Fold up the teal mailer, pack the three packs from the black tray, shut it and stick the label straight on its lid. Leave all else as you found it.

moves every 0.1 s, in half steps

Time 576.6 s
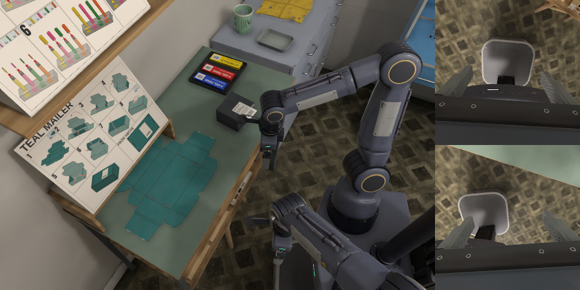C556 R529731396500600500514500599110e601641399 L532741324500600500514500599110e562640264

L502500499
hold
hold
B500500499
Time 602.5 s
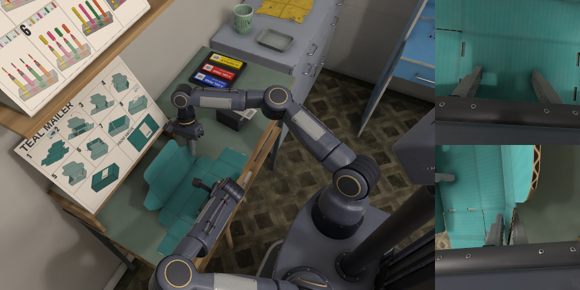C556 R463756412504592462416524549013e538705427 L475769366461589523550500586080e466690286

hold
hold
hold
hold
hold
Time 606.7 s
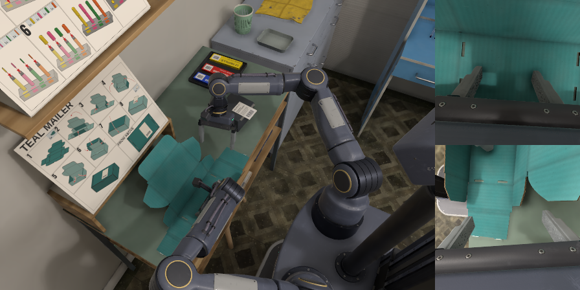C556 R488751417492590458406508534110e569701443 L476769366461589523551500586080e466690286

R545572530505478522500
R531552519504486514500
hold
hold
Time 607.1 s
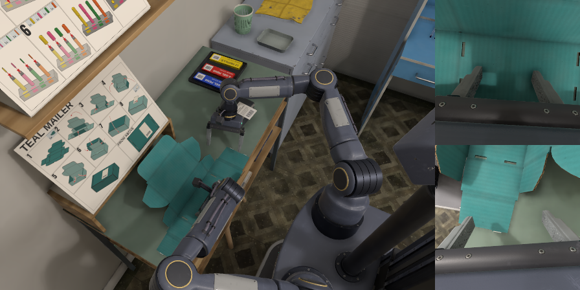C556 R493760421488590459403500526110e578706447 L476769366461589523551500586080e466690286

hold
R489520485501502498500
R479538469e476520498
R479534453501502498500e471520497
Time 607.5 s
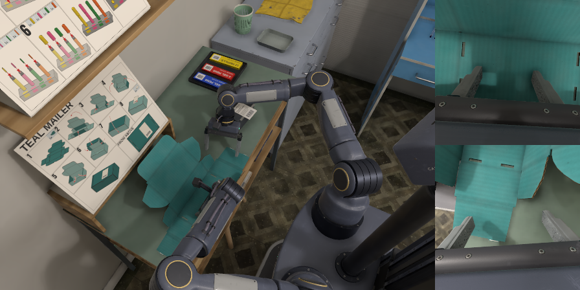C556 R491765417489591459404500527110e576708446 L476769366462589523551500586080e466690286

R487518450e481512497
R508506460502498501500
R529500472500494500500
R539498478500494500500
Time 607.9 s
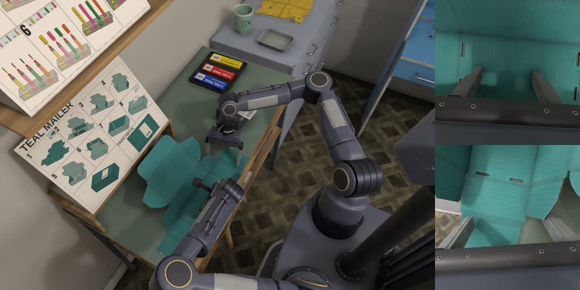C556 R493766409490591460403500525110e575709446 L476769366461589523551500586080e466690286

R541498477500494500500
R546500468
R548500459
R534500460498514499500e533492504
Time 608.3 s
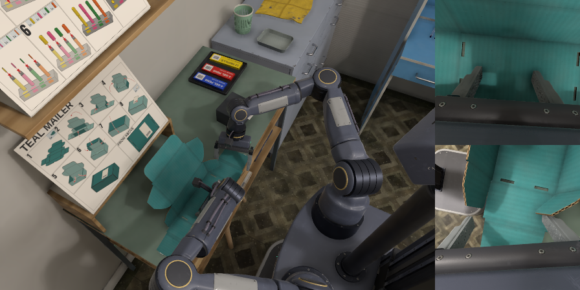C556 R502766402490591460403500524110e582706447 L476769366461589523551500586080e466690286

R514500468498528499500
R501498477500534500500
R494498482500532500480
R486500491500526500500
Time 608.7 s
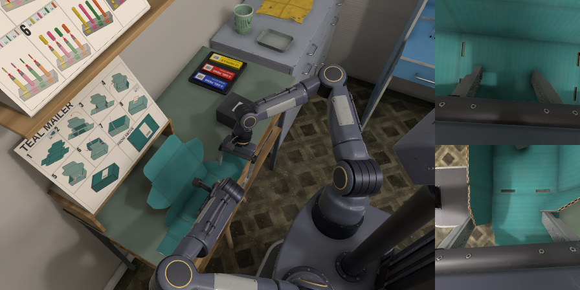C556 R502766398481591463411500546109e585703447 L476769366461589523551500586080e466690286

R476500501500518500460
R474500506500510500500
R472500508500504500467
R473500504
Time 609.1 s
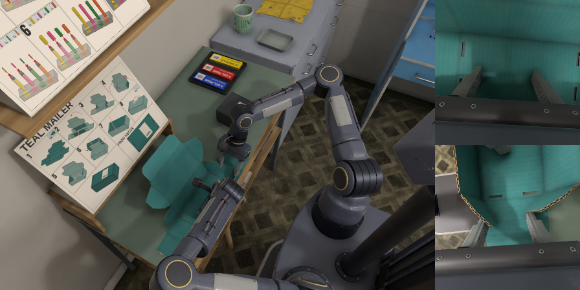C556 R497767399479591464415501552056e582702446 L475769366461589523551500586080e466690286

R471500494e473514498
R468502470
R465504449499500502513
R465508436
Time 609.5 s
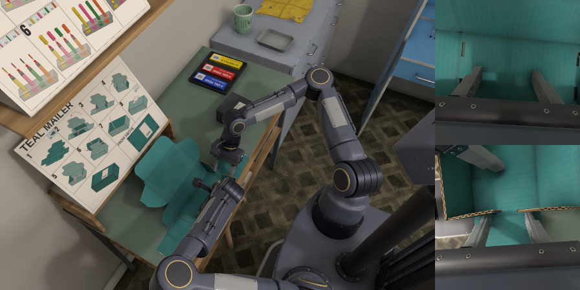C556 R490767393479591464415501552056e575703445 L475769366461589523551500586080e466690286

R470512443
R481508463
R491502482
R496500492499498502500
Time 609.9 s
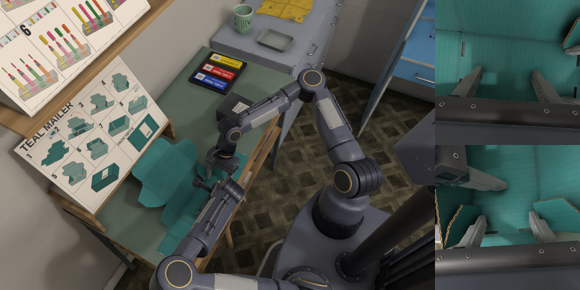C556 R487768387478591465415500553069e568703443 L475769366461589523551500586080e466690286

hold
hold
hold
hold
hold
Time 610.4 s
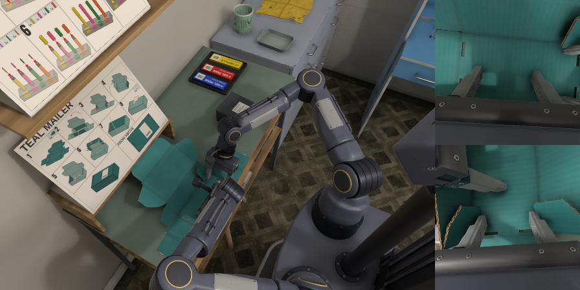C556 R487768387478591464415500552069e568703443 L475769366461589523551500586080e466690286

hold
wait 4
R501498498500500500490
R505484507
R510468516500498500490e517492504
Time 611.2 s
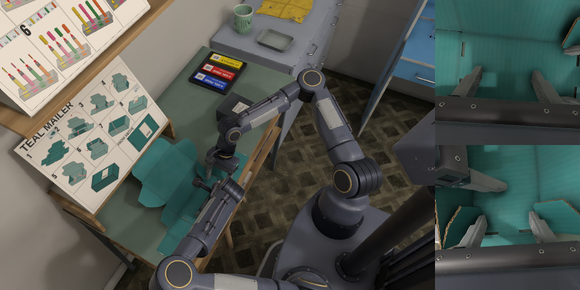C556 R487768387479591464415500552062e568703443 L475769366461589523551500586080e466690286

R513458522500498500490
R512454523502500501500
R509452518512500495500
R508452512524500487505
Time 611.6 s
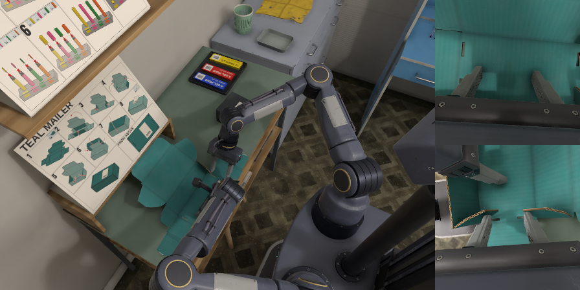C556 R489759392480592467414500552052e572698443 L475769366461589523551500586080e466690286

R505452507531500482500
R504456508531500482530
R497470510527500484500e456466465
R487488512523500485538
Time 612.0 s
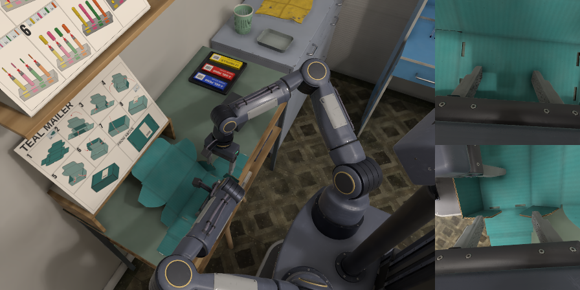C556 R490750393492599487414500552082e564686436 L475769366461589523551500586080e466690286

R481500513520500486500
R481500513520500486500
R489500507
hold
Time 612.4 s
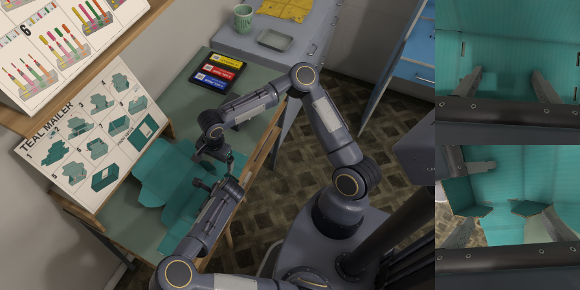C556 R486750396502600499414502552108e555684431 L475769366461589523551500586080e466690286

R502500501
hold
hold
R501500498501500498500
